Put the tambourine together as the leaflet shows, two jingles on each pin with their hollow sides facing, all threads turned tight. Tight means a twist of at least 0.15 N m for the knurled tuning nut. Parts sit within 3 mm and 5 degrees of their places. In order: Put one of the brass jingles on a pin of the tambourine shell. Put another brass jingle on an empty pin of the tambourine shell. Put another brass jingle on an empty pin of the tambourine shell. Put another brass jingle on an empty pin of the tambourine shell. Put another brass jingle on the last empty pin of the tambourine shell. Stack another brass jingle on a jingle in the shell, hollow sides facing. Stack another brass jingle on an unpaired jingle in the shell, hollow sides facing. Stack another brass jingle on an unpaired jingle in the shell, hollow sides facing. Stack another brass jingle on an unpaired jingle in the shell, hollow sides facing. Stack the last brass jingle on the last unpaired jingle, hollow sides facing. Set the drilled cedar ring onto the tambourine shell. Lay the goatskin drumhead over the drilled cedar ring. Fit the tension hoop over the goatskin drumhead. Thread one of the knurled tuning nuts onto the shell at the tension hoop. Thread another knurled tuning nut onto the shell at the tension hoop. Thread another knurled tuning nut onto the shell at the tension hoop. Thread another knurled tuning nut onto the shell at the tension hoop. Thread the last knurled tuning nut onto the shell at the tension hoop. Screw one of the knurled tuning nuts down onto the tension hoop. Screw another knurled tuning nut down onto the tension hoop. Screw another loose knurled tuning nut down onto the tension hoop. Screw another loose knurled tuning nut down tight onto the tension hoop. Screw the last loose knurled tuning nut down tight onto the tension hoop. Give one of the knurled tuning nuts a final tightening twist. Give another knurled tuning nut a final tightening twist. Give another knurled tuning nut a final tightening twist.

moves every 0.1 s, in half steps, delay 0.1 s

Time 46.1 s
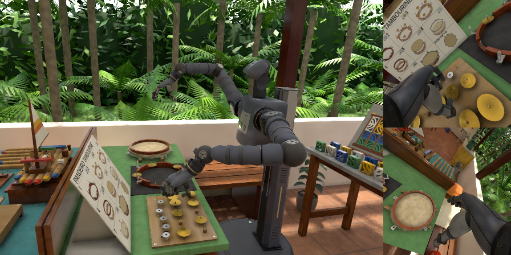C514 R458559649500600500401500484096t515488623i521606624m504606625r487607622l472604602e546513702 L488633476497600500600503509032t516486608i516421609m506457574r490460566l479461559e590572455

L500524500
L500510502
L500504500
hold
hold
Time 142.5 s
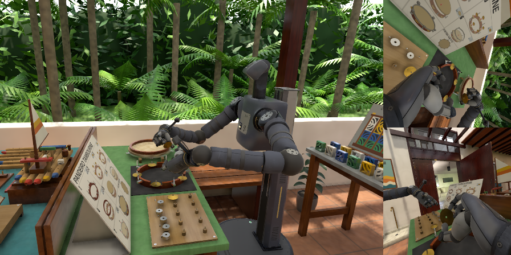C514 R474601547543541420440447440024t517520606i517574608m506545564r490542557l478541552e519622654 L481596502477500597563424515033t515486608i516420609m507456574r490460566l479461560e589581457

R494492500475524469500 L483500567e474504505
R498496498477524469500 L481498575e472512507
R500496498477524471500 L482500577e468514509
R498494492481522473500e520516507 L483500575e466510508
R497490484485516479500e500498508 L483500575
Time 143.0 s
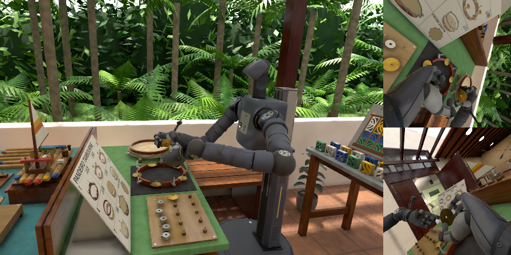C514 R472598546530510405415458468024t517520606i517574608m506545564r490542557l478541552e529631654 L477596520477500597563424515033t515486608i516420609m507456574r490460566l479461560e582583458

R497488478491510488500e486488503 L485500565
R501492472e480486497 L488500549
R505496476e486490493 L493500528
R503498486500500500500e494496496 L497500512
Re498498498
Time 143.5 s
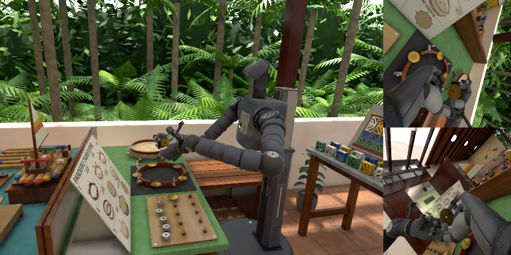C514 R472595540523500403409466478024t517520606i517574608m506545564r490542557l478541552e526629654 L473596535477500597563423515033t515486608i516420609m507456574r490460566l479461560e574585461

hold
hold
hold
L498500510
L495498520
R500500502 L493498528
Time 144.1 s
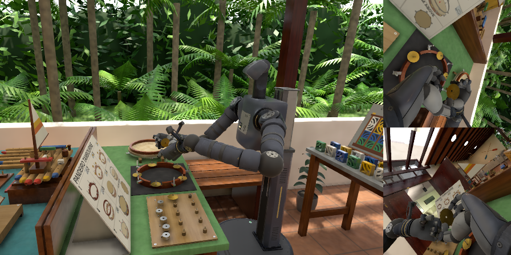C514 R472595540523500403408466479024t517520606i517574608m506545564r490542557l478541552e526629654 L473596536477500597563424515033t515486608i516420609m507456574r490460566l479461560e573585461

L493498528
L495498524
L497498516
L498500508
hold
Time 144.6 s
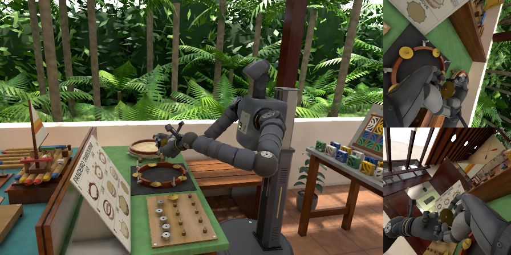C514 R472595540523500403408466478024t517520606i517574608m506545564r490542557l478541552e526629654 L471595542477500597563424515033t515486608i516420609m507456574r490460566l479461560e569586462

hold
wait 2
Lt501491498i501508498
Lt502488498i502512498
Rt499502500 Li501510499
Lt500501500i500501500
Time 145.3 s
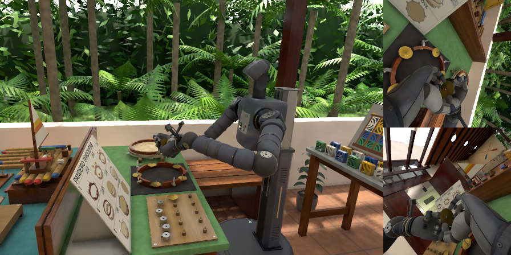C514 R472595540523500403408466479024t516520606i517574608m506545564r490542557l478541552e526629654 L471595543477500597563424515022t516479607i517428608m507456574r490460566l479461560e569586463

Lt500500499i500503498r500500499l500500499
Lt500498499i500504498m500500497r500500497l500500497
hold
Lt501496499i501505499m500500497r500500497l501500497
Lm500500497r500500497
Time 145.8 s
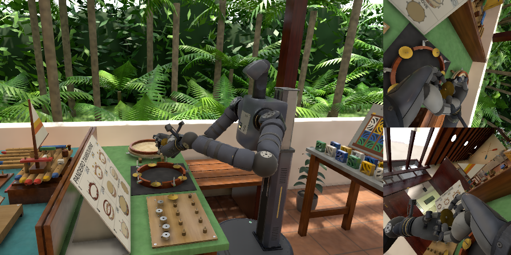C514 R472595540523500403408466479025t516519607i517573607m506545564r490542557l478541552e526629654 L471595543477500597563424515023t516480607i517428608m507456571r490460563l479461557e569586463

Lm500500497r500500497l501499498
Lm500500497r500500497l500500498
hold
Lm500500497r500499498l500499498
hold
hold
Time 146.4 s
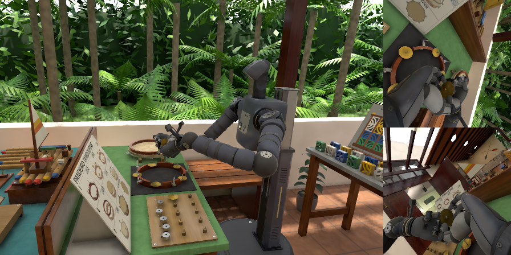C514 R472595540523500403408466479025t516519607i517573607m506545564r490542557l478541552e526629654 L471595543477500597563424515023t516480607i517428608m507456566r491460559l479460553e569586463

Lm500499499r499499499l500499499
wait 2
Rt500501499i500498499
Rt500499500i500499500
Rt500498500i500502500
Rt499497500i500503500
Rt499496501i500504500
Rt499496502i499504502m500499502r500500502l500500502
Rt500498501m500499506r500500503l500499504
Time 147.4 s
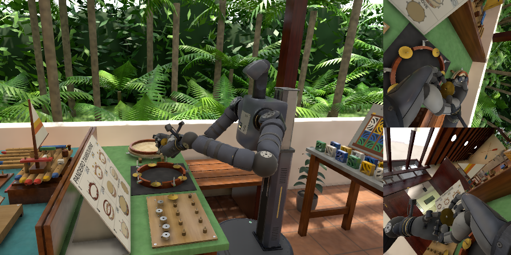C514 R472595540523500403408466478029t515516607i517576607m506545564r490542557l478541552e526629654 L471595543477500597563424515023t517480607i517429608m507455564r490459557l478459552e569586463

Rm500500506r500500504
Rm500500506r500501503l501498503
Rm500500504r500498504l501499503 Lt500496499i501505498r500499500
Rm500500503r500498504l501499503 Lt500496499
Lt500497500i500503500
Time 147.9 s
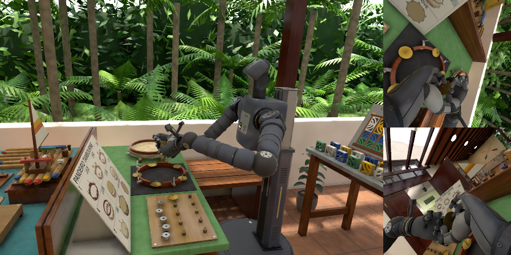C514 R472595540523500403408466478032t515514608i516579609m506543572r490542563l479539557e526629654 L471595543477500597563424515018t517477606i518433607m507455564r490458557l478459552e569586463

Rm500500501 Lt500499501i500501502m500501510r500502509l500502507
Lt501497501
Lt501500500i500500501r500501506
Lt500497499i500504499m499500500r500499500l501500501
Lt499500500i500501500m499500500r500500501l501500501
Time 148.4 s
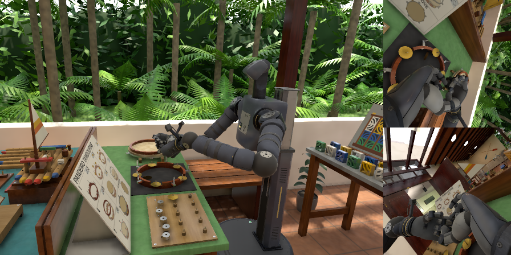C514 R472595540523500403408466478032t515514608i516579609m506544574r490540566l479539559e526629654 L471595543477500597563424515012t518473606i518435608m507456574r490460566l478461559e569586463

Lt500497500i500502499m500500499r500500499l501500500
Lt500499500i500498500m500500501r500500501l500500501
hold
hold
R497500518 L505500480t500504500i499495500
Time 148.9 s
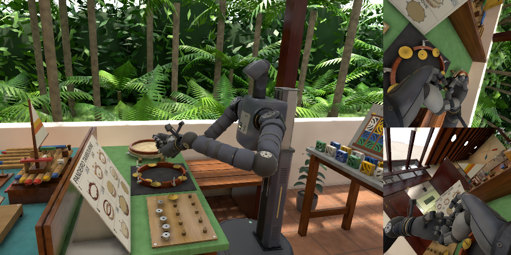C514 R472595540523500403408466478032t515514608i516579609m506543574r490540566l479539559e526629654 L471595543477500597563424515010t517471606i518436608m506457574r490460566l479461560e569586463

R492500540 L508500462498502502500t499512501i498487500
R485500563 L502504458492508508500t498510501
R480500581 L492510466483516513500t498508501
R478498591 L485512479475526519500
R478500593 L482506491469532525500t500502500
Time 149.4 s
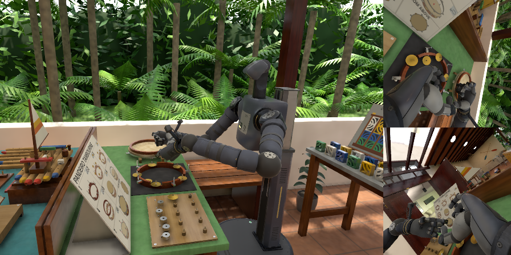C514 R469595553523500403408466479032t515514608i516579609m506544574r490540566l479539559e529631661 L471597535483506598568428516027t516482607i516423608m506457574r490460566l479461560e571586462

R480500587 L480506497467534528500
R482498577 L480510497467534528500
R487498555 L478512497467534528500
R492500536 L478512497467534528500
R495502518 L480510499467534528500
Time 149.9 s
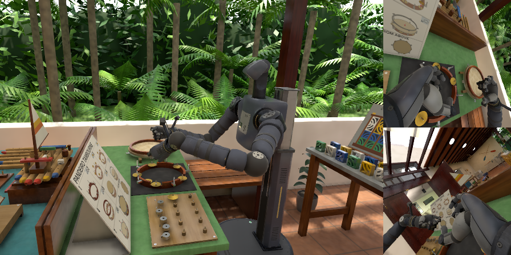C514 R464595574523500403408466479032t515514608i516579609m506544574r490540566l479539559e534632671 L467600533509534593587452509029t516484607i516422608m506457574r490460566l479461560e560588467

L480510499465534528500
L480510499465534528500
L480512499467532528500
L482512501467532528500e471486517
L482512501467534530500e473482515
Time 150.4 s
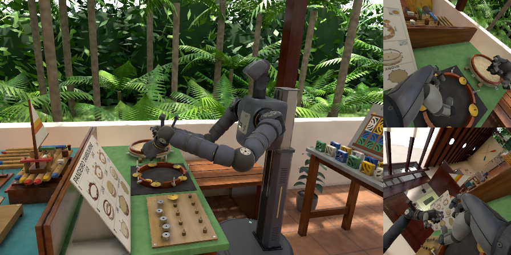C514 R463595577523500403408466479032t515514608i516579609m506544574r490540566l479539559e535632672 L462605531523566572597477490029t516484607i516422608m506457574r490460566l479461560e550586473

L482512501465534528500e475486517
L484514501465534528500
L484514501467534528500
L486514501467534528500
L488512501467534528500
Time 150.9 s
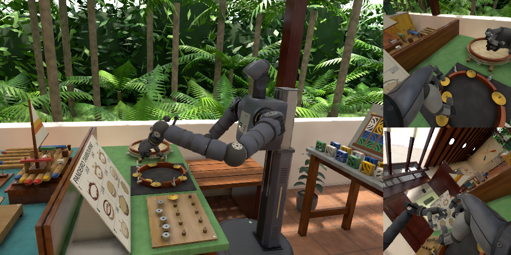C514 R463595576523500403408466479032t515514608i516579609m506543574r490540566l479539559e535632672 L456610530518592536592497460029t516484607i516422608m506457574r490460566l479461560e542583478

L490514502467534528500
L492514504465534528500
L494518504467532526500
L492540500481520517500
L488560497
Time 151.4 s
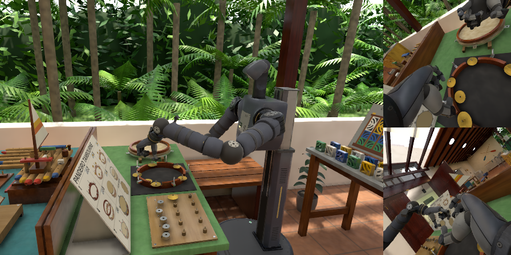C514 R463595576523500403408466478032t515514608i516579609m506544574r490540566l479539559e535632672 L453614530501600504576502435029t516484607i516422608m506457574r490460566l479461560e541582480

L490568496e502524506
L496566500500500500500e506520502
L502552500e506522502
R502498500 L502534500e504516502
L500516500
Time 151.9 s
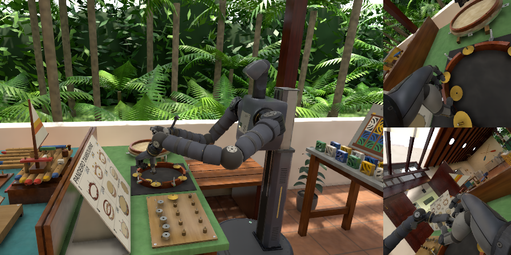C514 R463595576523500403408466478032t515514608i516579609m506544574r490540566l479539559e535632672 L451630529498600502574502433029t516484607i516422608m506457574r490460566l479461560e542589481

L500508500
hold
hold
hold
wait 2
L500480500
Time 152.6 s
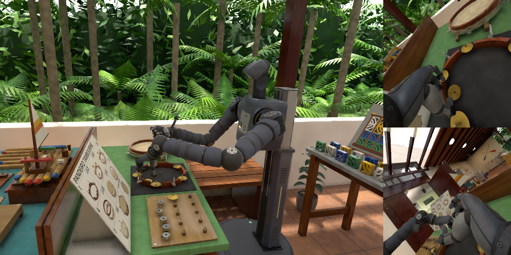C514 R463595576523500403408466478032t515514608i516579609m506544574r490540566l479539559e535632672 L451633529498600502574503433029t516484607i516422608m506457574r490460566l479461560e542590481

L500464500500496500500
L502466500500482500500
L502476500500466500500
L500484500500454500500
L500490500500446498500
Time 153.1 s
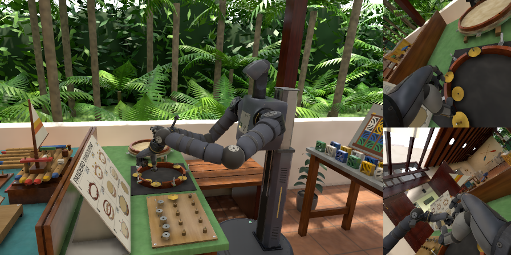C514 R463595576523500403408466478032t515514608i516579609m506544574r490540566l479539559e535632672 L451626529498600502585503447029t516484607i516422608m506457574r490460566l479461560e543587479

L502492502500444498500
L502492502500442498500
L500492502500442498500
L500490500500442498500
L500492500498444500500e479494519
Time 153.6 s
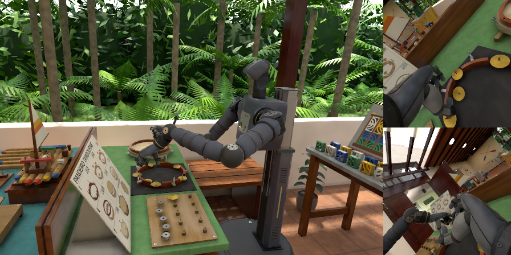C514 R463595576523500403408466478032t515514608i516579609m506544574r490540566l479539559e535632672 L452623529499600501600501504029t516484607i516422608m506457574r490460566l479461560e541586481

L500492502498446500500e475490523
L500494500500452498500
L500494500500460498500
L502496500500470498500
L502498500500482500500
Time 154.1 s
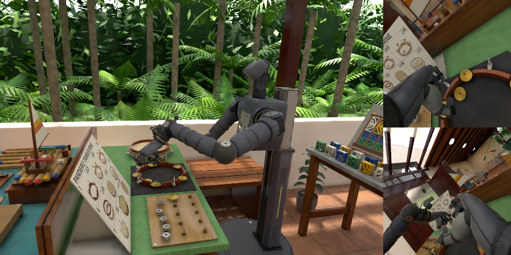C514 R463595576523500403408466479032t515514608i516579609m506544574r490540566l479539559e535632672 L452622529500600500591500541029t516484607i516422608m506457574r490460566l479461560e536585486

L500500500500492500500
L500502500
L500502500
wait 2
Li500499500
Lt515493503i500493502m500500506r500501501
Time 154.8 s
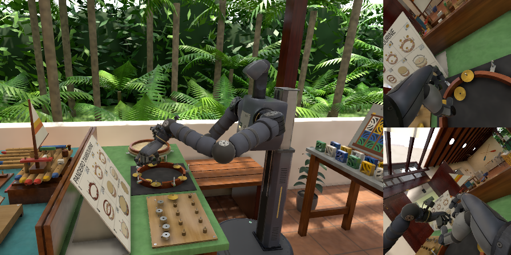C514 R463595576523500403408466478032t515514608i516579609m506544574r490540566l479539559e535632672 L452622529500600500588500547029t516484607i516422608m506457574r490460566l479461560e535585487

Lt539475501i501470507m499490532r500500517l500501506
Lt550454490i504452501m497447550r496473548l497494527
Lt537440475i508451490m498403527r493421545l487459543
Lt506440467i508470487m500405492r493403512l478426522
Lt491458473i507487490m501445476r497428482l485427495
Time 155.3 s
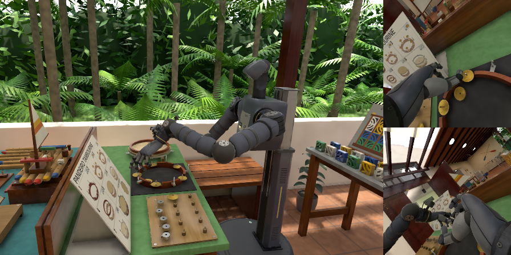C514 R463595576523500403408466479032t515514608i516579609m506544574r490540566l479539559e535632672 L452622529500600500588500547041t573429594i522367607m503381624r484407622l467439602e535585487

Lt487477484i504495495m501489492r500479489l495466489
Lt492494498i498508508m500506505r500497498l499491493
Lt494513511i491538524m499545520r501525514l500506505
Lt488529516i491570527m500588501r504568510l506535513
Lt477541509i496577512m502590463r506590475l516569496
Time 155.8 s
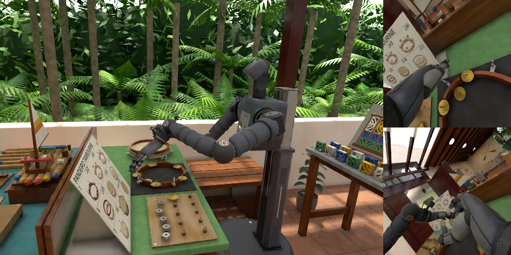C514 R463595576523500403408466478032t515514608i516579609m506544574r490540566l479539559e535632672 L452622529500600500588500547000t554411586i518398625m503403625r484395620l460396600e535585487

Lt468543497i499551501m503553454r505564449l517566464
Lt477528493i500520497r503525457l506537457
Lt488515495i500507498m500503492l505508476
Lt494505497i501505498m500501494r501501494l503500494
L500504500t498502498i501505499m500500495r500500496l501499497
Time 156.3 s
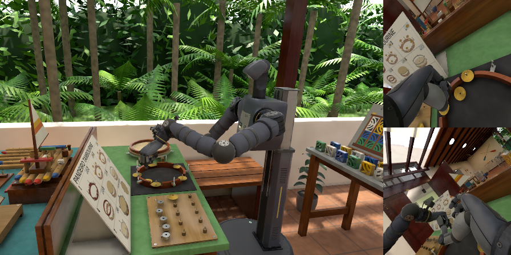C514 R463595576523500403408466478032t515514608i516579609m506544574r490540566l479539559e535632672 L452622529500600500588500547000t524453582i517449625m506457579r490460569l477462563e535585487

L500518500t498502499
L502534500t498501499i500501500
L502546502500498500500t499501499i499500500
L502552502i499500500
L502544502i500499500
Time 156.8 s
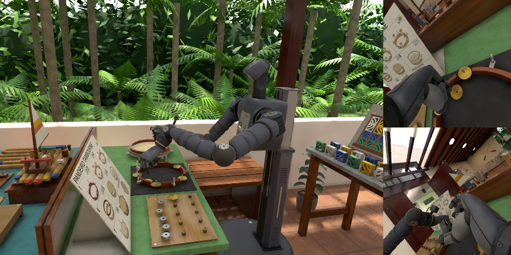C514 R463595576523500403408466478032t515514608i516579609m506544574r490540566l479539559e535632672 L452630529500600500588500547000t521456580i517452624m506456575r490460566l478461560e535588488

L502530500i500499500
L500514500i500499500
hold
Li500498501
L500500500i500498501
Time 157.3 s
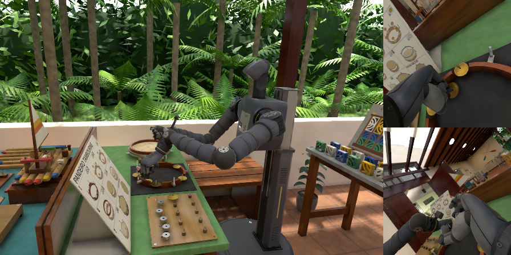C514 R463595576523500403408466478032t515514608i516579609m506544574r490540566l479539559e535632672 L452636529500600500588500548000t521456580i518454624m506456575r490460566l478461560e536591488

hold
hold
hold
L498506498
L496512498
L498514498
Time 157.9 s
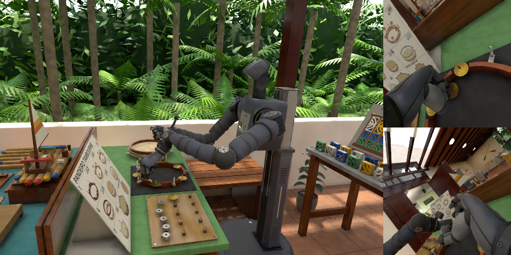C514 R463595576523500403408466479032t515514608i516579609m506544574r490540566l479539559e535632672 L452637529500600500588500548000t521456580i518452625m506456575r490460566l478461560e536592488

L500512500
L500508500
L500506500
Li499499500
hold
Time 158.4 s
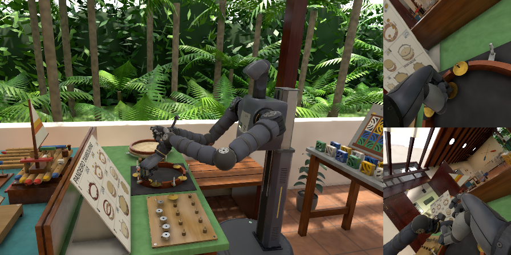C514 R463595576523500403409466478032t515514608i516579609m506544574r490540566l479539559e535632672 L452639529500600500588500548000t521456580i518453624m506456575r490460566l478461560e537593489

L500506500
L502506500
hold
Li499497501
hold
L502506502i499497501
L506506506i499497501
L508506508i499497501e498496500
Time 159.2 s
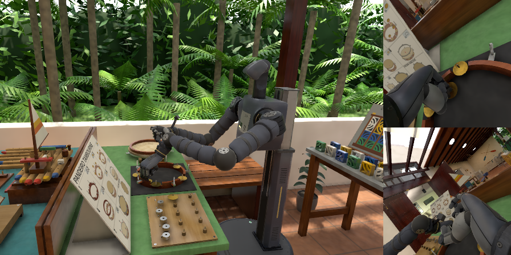C514 R463595576523500403409466479032t515514608i516579609m506544574r490540566l479539559e535632672 L452639529499600500588500548000t521456580i517452624m506456575r490460566l478461560e537593489

L511508513
L515508519
L519508523
L521508525i500503499
L523510527
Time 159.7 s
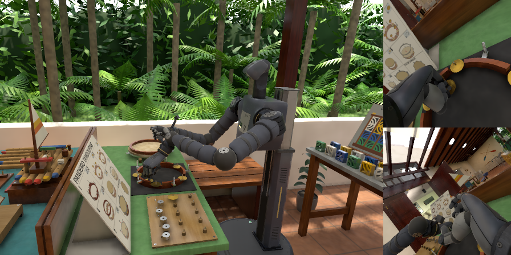C514 R463595576523500403408466478032t515514608i516579609m506544574r490540566l479539559e535632672 L455638532499600500588501548000t521456580i516446626m506456575r490460566l478461560e537593488

L525510527
L523510525
L521510521i501508498
L517510519i501509498
L513510515i501510497
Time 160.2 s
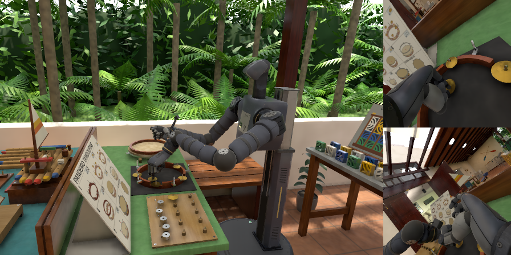C514 R463595576523500403408466478032t515514608i516579609m506544574r490540566l479539559e535632672 L460638538499600500588501548000t521456580i516444627m506456575r490460566l478461560e537594489

L511510513i501510497
Li501509497
Li502510497
L504506502i502510496
L504500502
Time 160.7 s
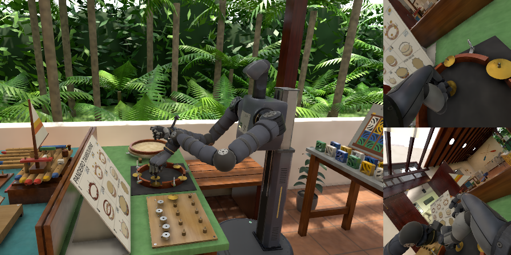C514 R463595576523500403408466479032t515514608i516579609m506544574r490540566l479539559e535632672 L461639539499600500588501548000t521456580i518454624m506456575r490460566l478461560e537594489

L502488502i501506497
L500476500i500502499
L500466500i499498501
L500462500i499497501
L500464500i500498501e492476498
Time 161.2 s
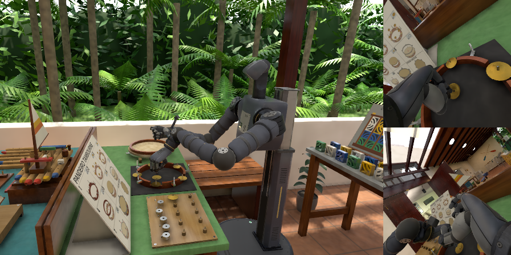C514 R463595576523500403408466479032t515514608i516579609m506544574r490540566l479539559e535632672 L462633540500600500588500548000t521457581i518456623m506456575r490460566l478461560e536593489

L500470500i500498501
L500482500
Li499498501
Li499498501
hold
hold
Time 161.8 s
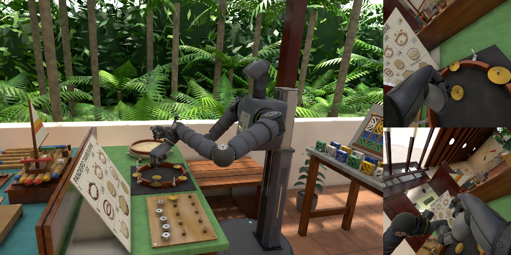C514 R463595576523500403408466478032t515514608i516579609m506544574r490540566l479539559e535632672 L461628540500600500588500548000t521456580i517453624m506456575r490460566l478461560e535589489

L502480500
L502458498
L507438486504498500500
L511432476514496499500
L515448469532490497500
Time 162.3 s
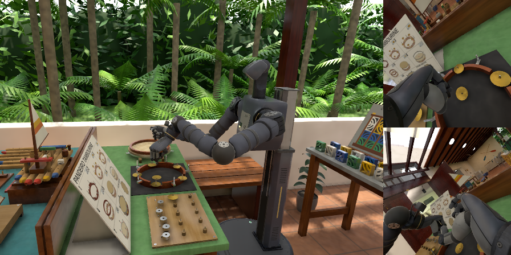C514 R463595577523500403408466479032t515514608i516579609m506543574r490540566l479539559e535632672 L462618538500600503588499548000t521456580i517453624m506456575r490460566l478461560e535586488

R500500498502500500500 L516468463548486496500
R498502492510498504500 L518478455556484495500
R497504486518494511500 L520478449556484495500e567510445
R495508478529490519500e455460512 L524478447556482495500
R495510470539486526500 L524478449556482497500
